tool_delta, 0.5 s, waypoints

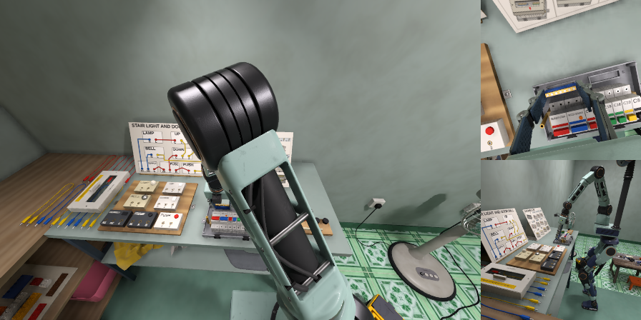R -84 632 426, 1 98 20, 100 0 -5, 69. Base. Camera 696, 0 65 76, 100 0 0

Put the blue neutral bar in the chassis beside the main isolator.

R496499518500503500489 B500500500
